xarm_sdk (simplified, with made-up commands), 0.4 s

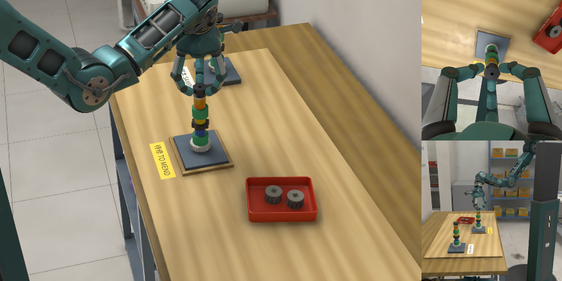R 87 518 195, 1 0 -100, 65 -76 1, 31, tips 0 -25 152, 21 12 151, -20 11 152. Base. Camera 878 -333 962, -52 59 -62, 75 67 0
arm.set_servo_cartesian([86.9, 518.1, 195.1, 179.5, -0.1, 40.6])
arm.set_gripper_position(177)
arm.move_thumb(0.0, -24.5, 151.6)
arm.move_index(20.6, 11.9, 151.1)
arm.move_middle(-19.7, 11.4, 151.7)
base.move(0.0, 0.0, 0.0)

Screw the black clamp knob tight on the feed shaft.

arm.set_servo_cartesian([87.7, 518.7, 194.6, 180.0, 0.1, 91.1])
arm.set_gripper_position(174)
arm.move_index(20.3, 11.1, 151.0)
arm.move_middle(-19.4, 11.6, 151.6)
